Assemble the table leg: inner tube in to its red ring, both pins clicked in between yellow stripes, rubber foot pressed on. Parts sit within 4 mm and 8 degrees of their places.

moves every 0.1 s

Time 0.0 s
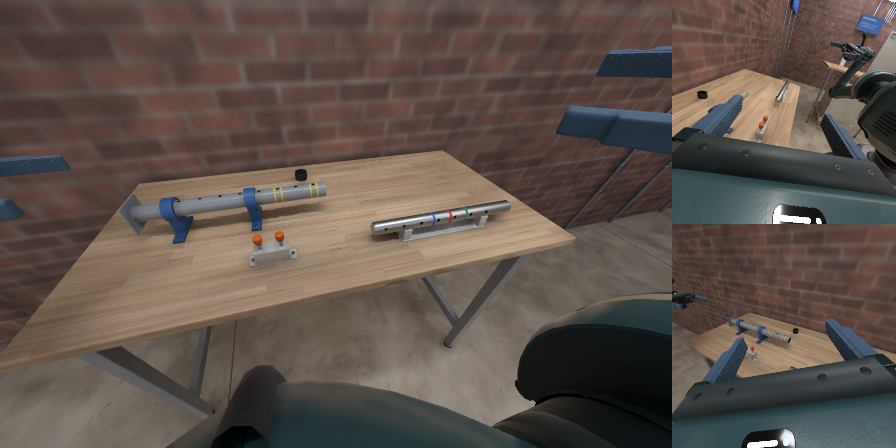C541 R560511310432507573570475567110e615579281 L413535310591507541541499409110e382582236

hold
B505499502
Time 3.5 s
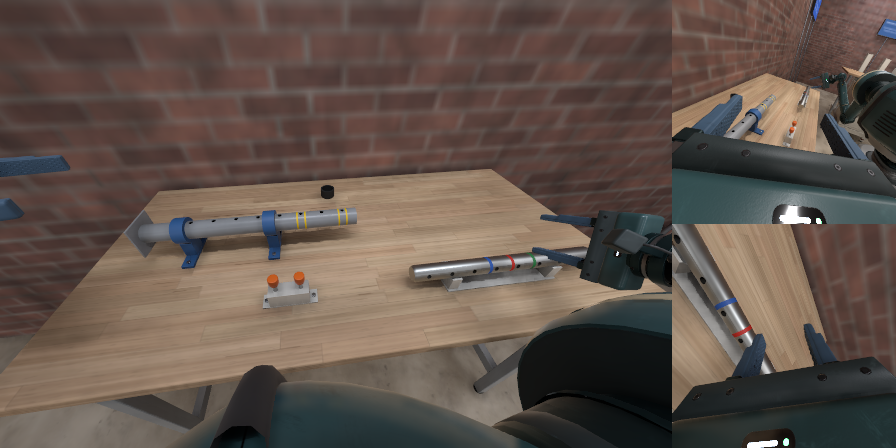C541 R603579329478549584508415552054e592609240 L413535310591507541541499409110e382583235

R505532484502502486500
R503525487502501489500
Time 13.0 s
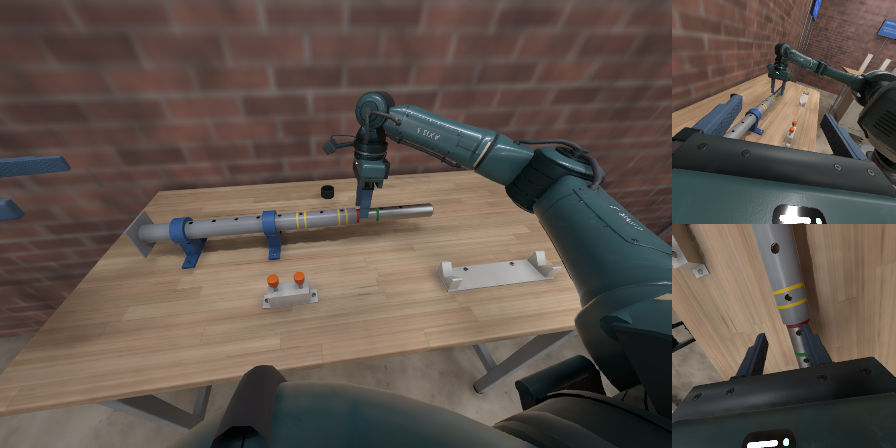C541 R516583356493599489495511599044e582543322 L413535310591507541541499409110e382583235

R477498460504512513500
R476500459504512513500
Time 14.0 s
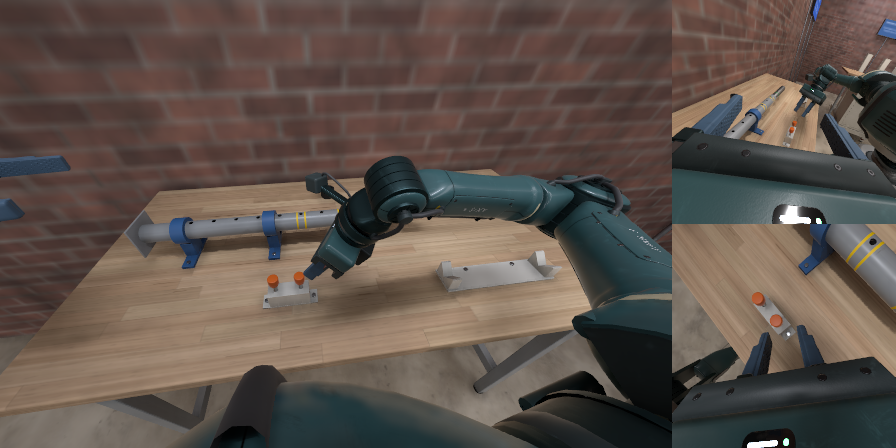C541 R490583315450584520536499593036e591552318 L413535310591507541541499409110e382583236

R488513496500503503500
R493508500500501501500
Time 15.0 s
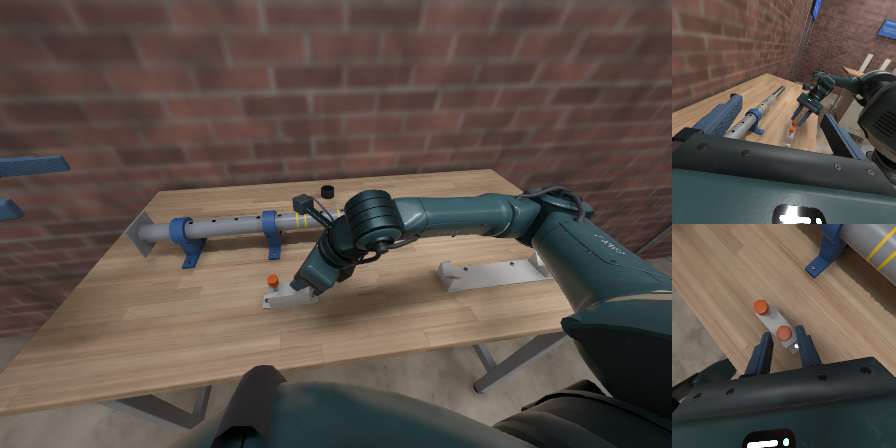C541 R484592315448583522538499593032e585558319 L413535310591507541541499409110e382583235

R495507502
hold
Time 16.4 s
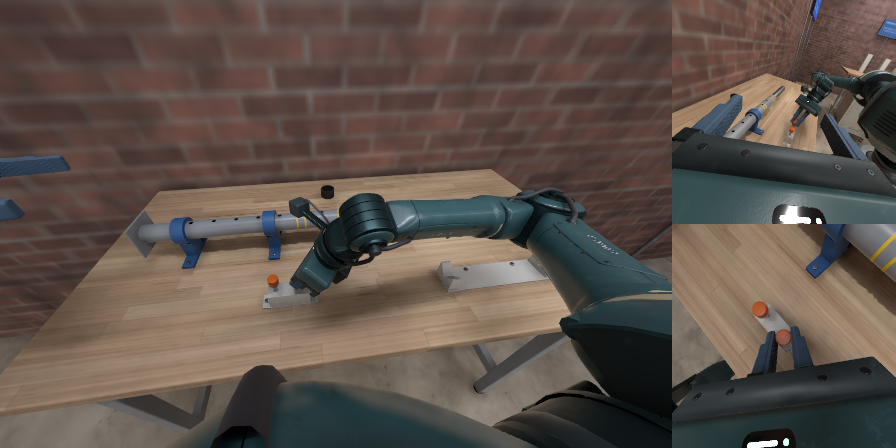C541 R483593316449583522538499593019e584559319 L413535310591507541541499409110e382583235

R500468500e499480506
R500455501
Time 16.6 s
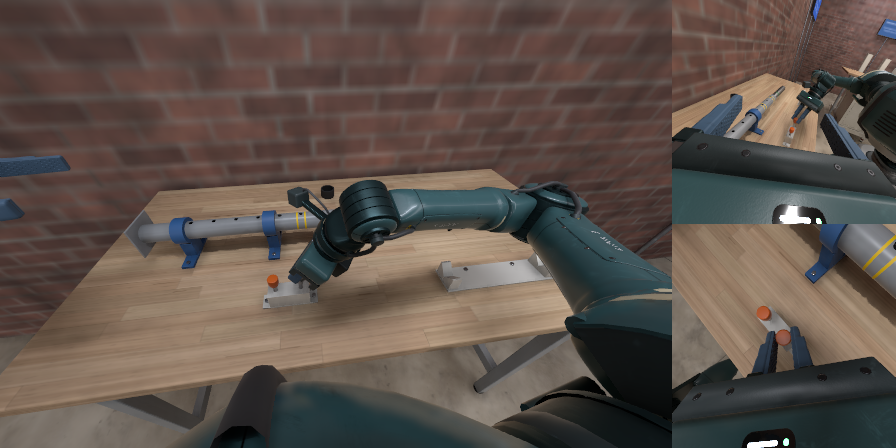C541 R483586316449583522538499593019e583554320 L413535310591507541541499409110e382583235

R500449504500501500500
R499451516500506500500
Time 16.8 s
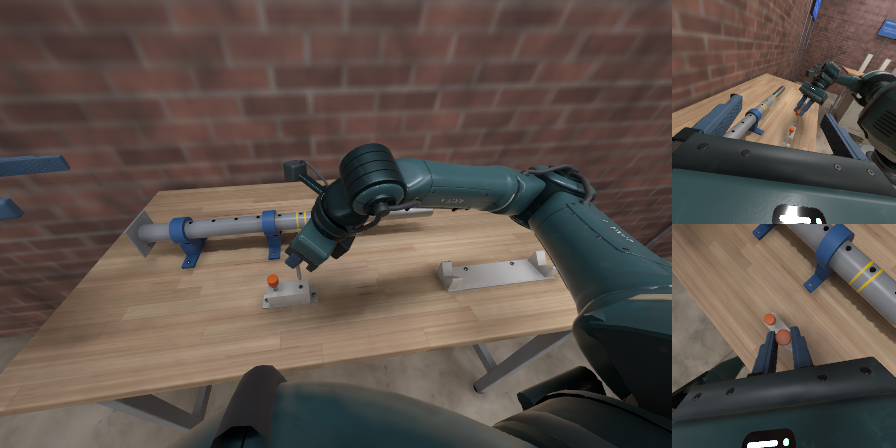C541 R483575317449583523538499592019e582548322 L413535310591507541541499409110e382582235

R497459529500512500500
R496475540500516500500
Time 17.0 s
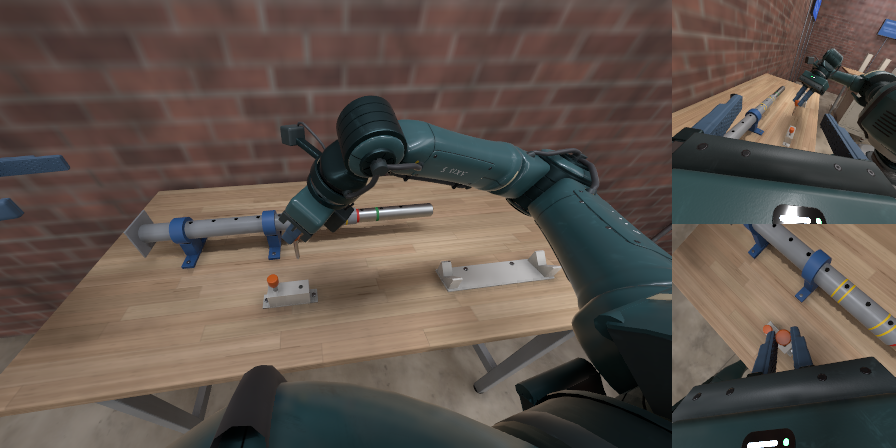C541 R482565323451583527546499589019e579543323 L413535310591507541541499409110e382582236

R496490545500519501500
R496498547500520501500
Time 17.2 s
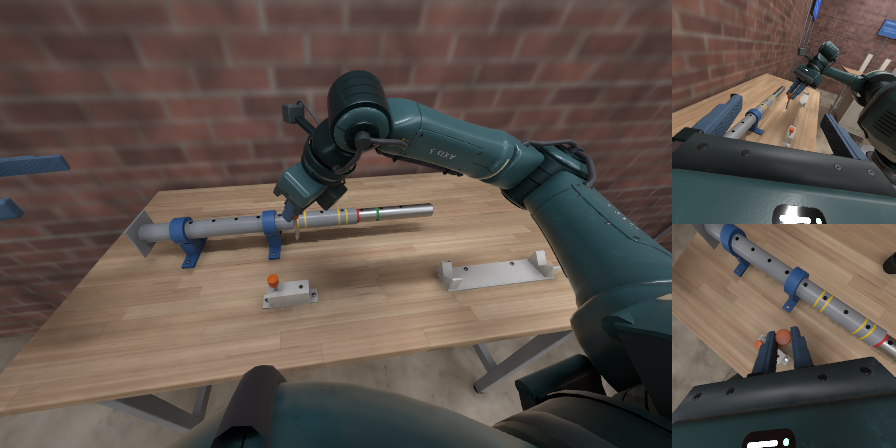C541 R481563333455583533558499581019e577542324 L413535310591507541541499409110e382582236

R497501547501519500500
R497502547501519500500
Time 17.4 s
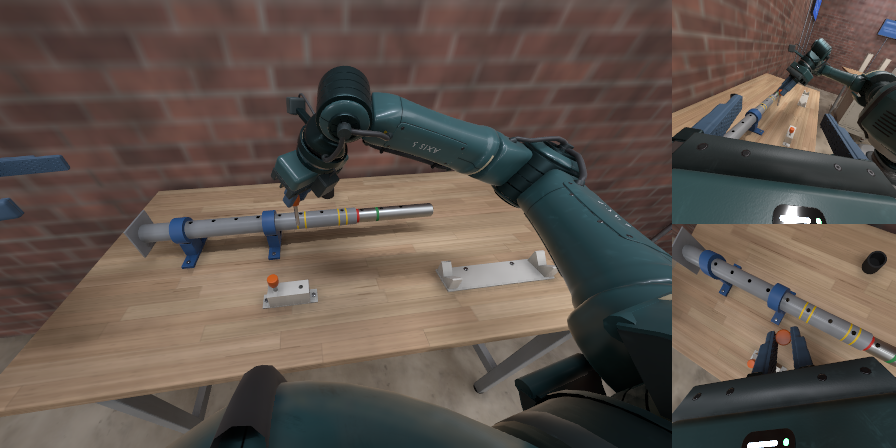C541 R481563343460583539569499572019e574541325 L413535310591507541541499409110e382582235

R497504544501519500500e486494503
R498508534500515500500e488499503
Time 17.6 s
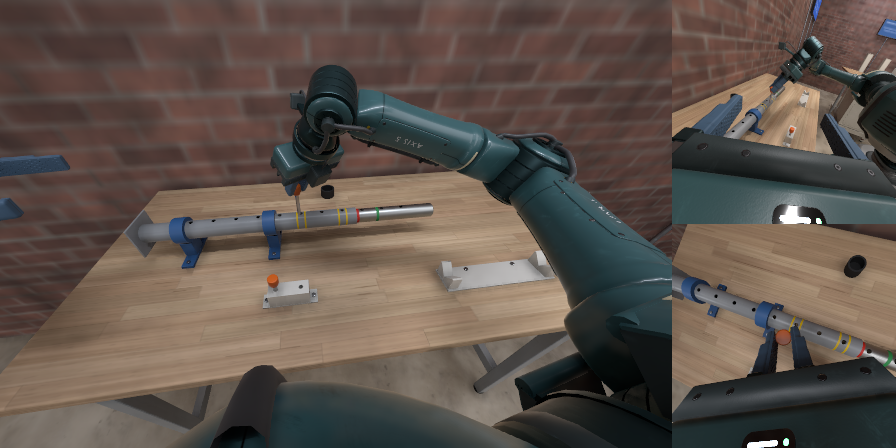C541 R480563352466583545579499561019e571540325 L413535310591507541541499409110e382582236

R498511522500509500500e492504502
R500511511501504500500
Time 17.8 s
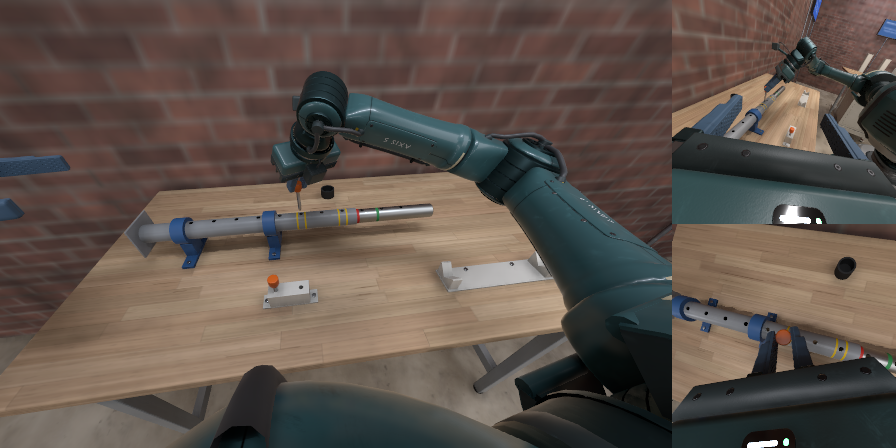C541 R480566358470583547583499555019e569541326 L413535310591507541541499409110e382583235

R500507504501502500500
R500503500
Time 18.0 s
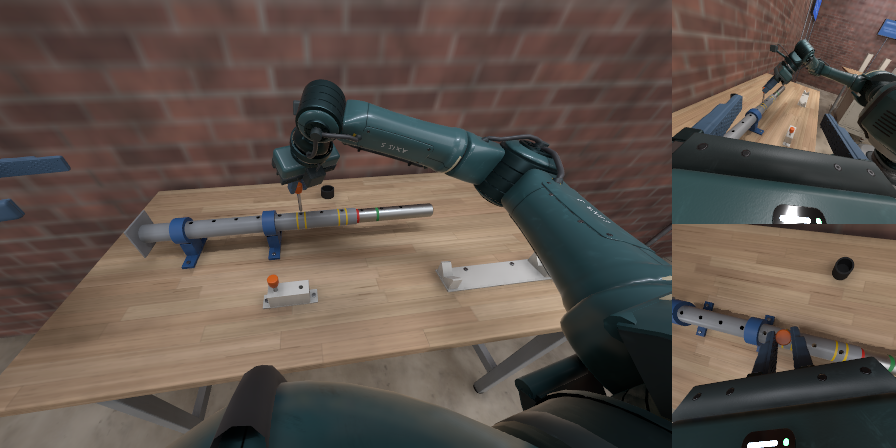C541 R480568359471583548584499554019e569542326 L413535310591507541541499409110e382583235

hold
hold
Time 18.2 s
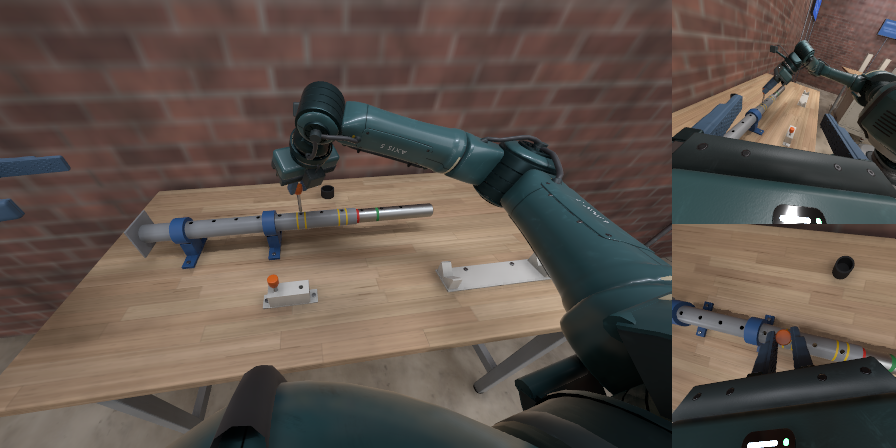C541 R480568359471583548584499554019e569542326 L413535310591507541541499409110e382583235

hold
R500504500
R500508500
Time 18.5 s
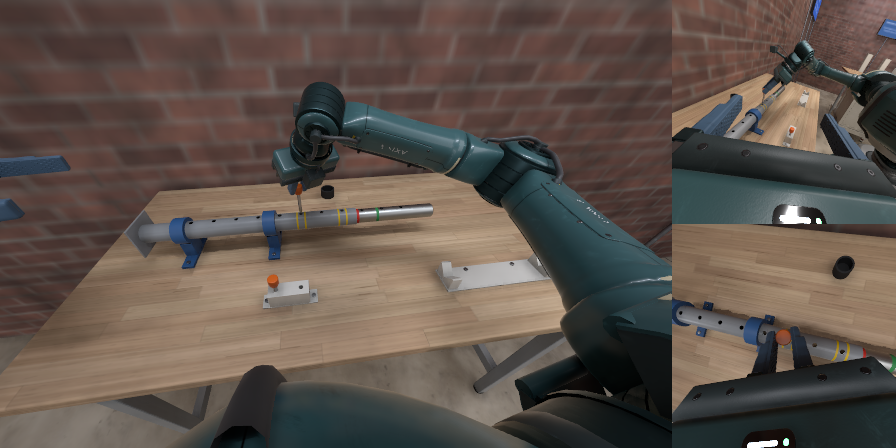C541 R480569359471583548584499554019e569542326 L413535310591507541541499409110e382583235

R500511500
R500513500
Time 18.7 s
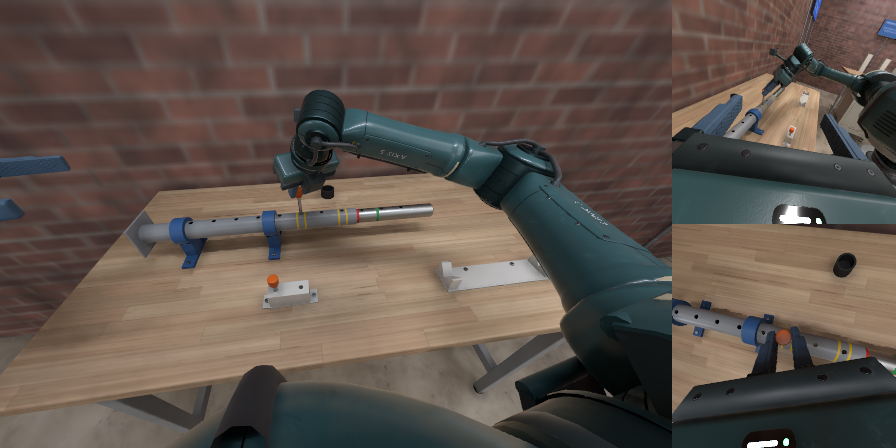C541 R480571359471583548584499554019e569543326 L413535310591507541541499409110e382583235

R500517500
R500519500
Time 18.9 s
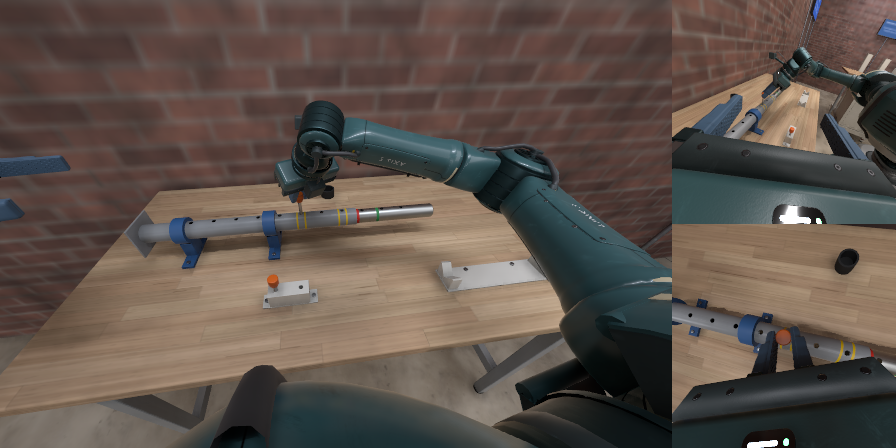C541 R480575359471583548584499554019e569545326 L413535310591507541541499409110e382583235

R500520500
R500523500
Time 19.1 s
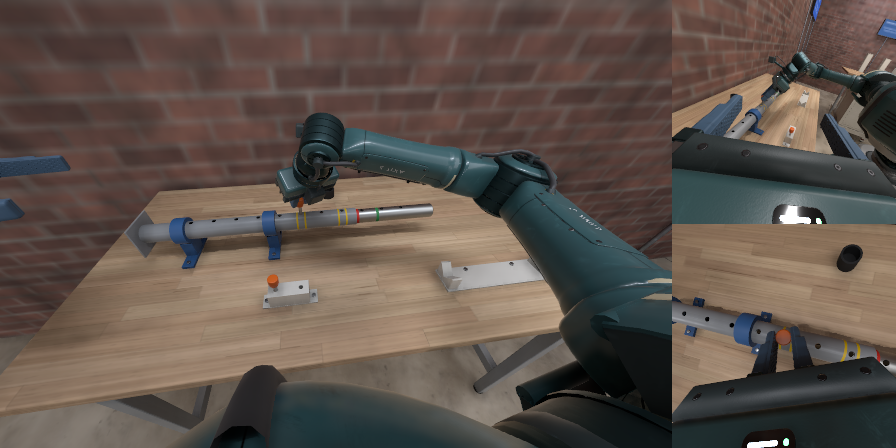C541 R480578359470582549584499554019e570547326 L413535310591507541541500409110e382583236

R500526500498500499500
R500525500
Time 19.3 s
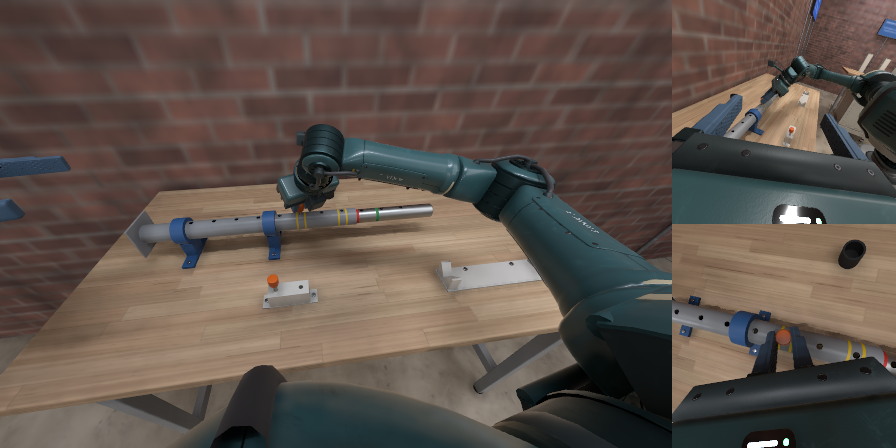C541 R479581359470582549584499554019e570549325 L413535310591507541541500409110e382583236

R500518500
hold
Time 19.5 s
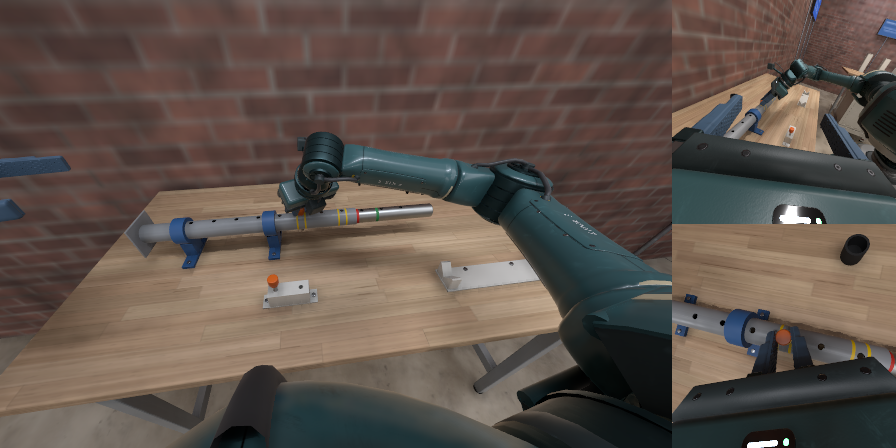C541 R479583359470582549584499554019e570550325 L413535310591507541541500409110e382583236

hold
R500505499
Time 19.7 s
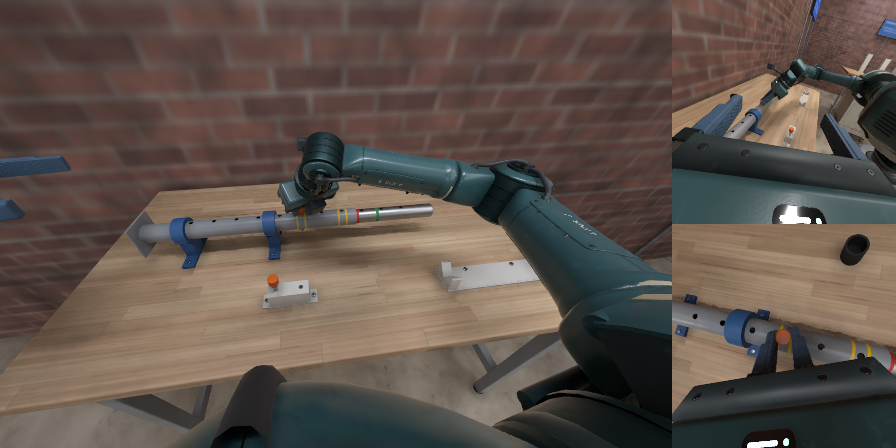C541 R479583359470582549584499554019e570550325 L413535310591507541541500409110e382583236

R500500499
R500499499
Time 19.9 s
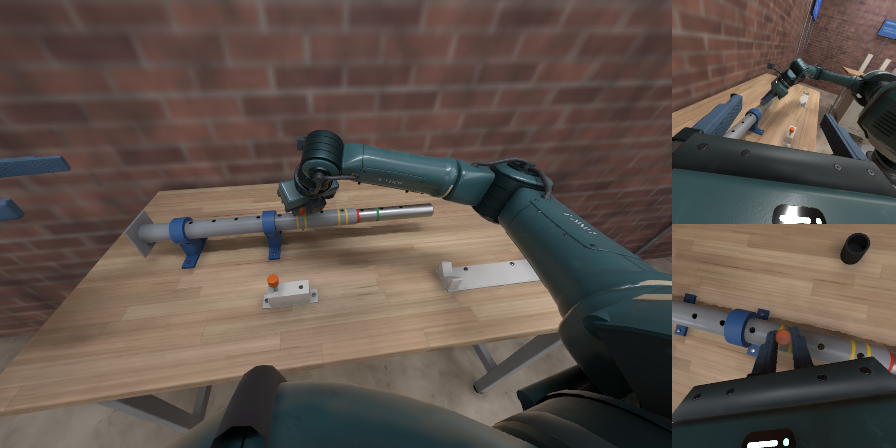C541 R480583359471583548584499554019e570550325 L413535310591507541541499409110e382583235

hold
hold
hold
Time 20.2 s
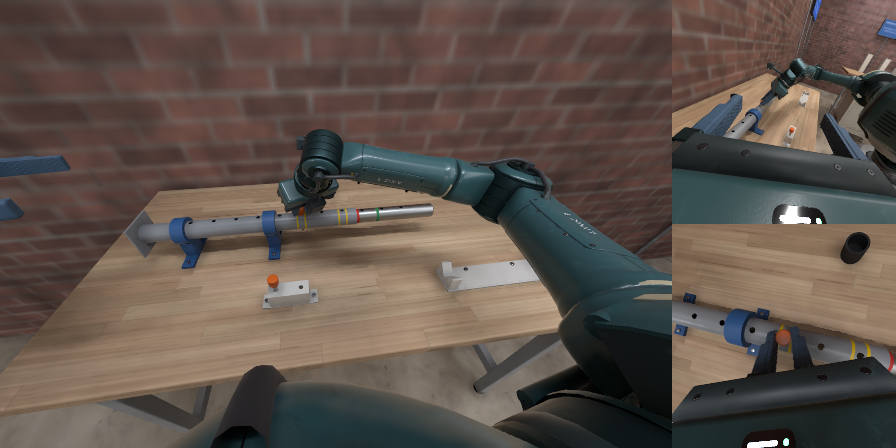C541 R480583359471583548584499554019e570550325 L413535310591507541541499409110e382583235

R500499499500500500515
R500499499500500500512
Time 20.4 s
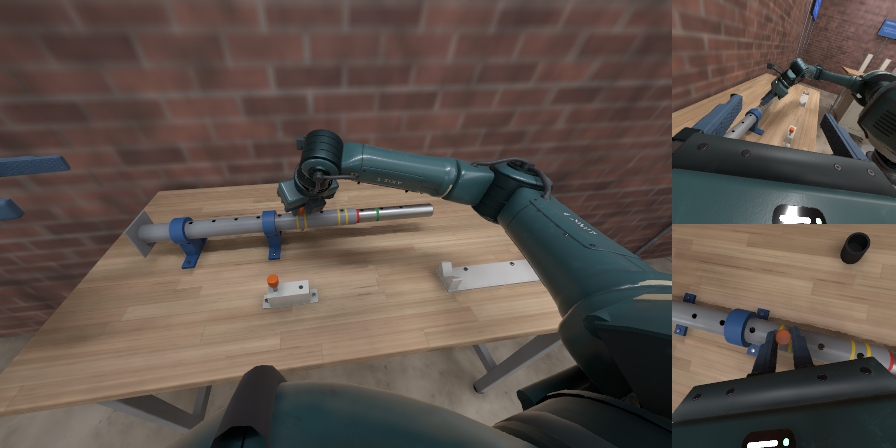C541 R480583358471583548584499554025e570550325 L413535310591507541541499409110e382583235

hold
hold
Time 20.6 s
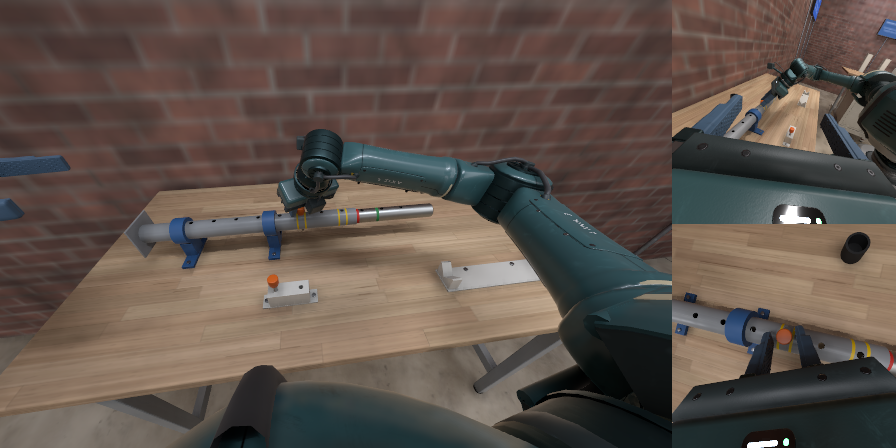C541 R480583358471583548584499554031e570550325 L413535310591507541541499409110e382583235

R502495497
R506485491
